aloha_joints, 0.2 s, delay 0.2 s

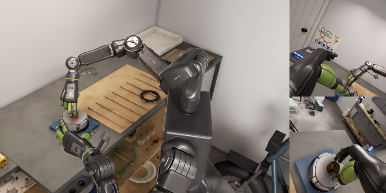R joints -67 141 46 71 158 -66 -90, 525 -223 105, -1 0 -100, -9 100 1, 36, tips 15 21 124, 24 72 125, 6 73 125, -10 40 66, -21 39 59. L joints 23 46 -2 140 65 -50 80, 408 108 304, 16 -96 -24, -97 -10 -24, 96, tips 15 12 123, 21 -106 124, 4 -106 125, -13 -107 122, -28 -104 102. Torso joints 380. Base. Camera 135 987 1107, 4 -81 -58, -99 -11 9
[0.407, 0.798, -0.043, 2.445, 1.128, -0.877, 1.405, 1.00, 0.015, 0.012, 0.123, 0.021, -0.106, 0.124, 0.004, -0.106, 0.125, -0.013, -0.107, 0.122, -0.028, -0.104, 0.102, -1.162, 2.463, 0.811, 1.239, 2.749, -1.155, -1.569, 0.38, 0.015, 0.021, 0.124, 0.024, 0.072, 0.125, 0.006, 0.073, 0.125, -0.010, 0.040, 0.066, -0.021, 0.039, 0.059, 0.380, 0.000, 0.000, 0.000]

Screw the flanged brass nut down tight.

[0.407, 0.798, -0.043, 2.445, 1.128, -0.877, 1.405, 1.00, 0.015, 0.012, 0.123, 0.021, -0.106, 0.124, 0.004, -0.106, 0.125, -0.013, -0.107, 0.122, -0.028, -0.104, 0.102, -1.163, 2.460, 0.809, 1.244, 2.749, -1.141, -1.556, 0.29, 0.015, 0.026, 0.124, 0.024, 0.069, 0.125, 0.006, 0.069, 0.125, -0.010, 0.041, 0.065, -0.021, 0.039, 0.059, 0.380, 0.000, 0.000, 0.000]
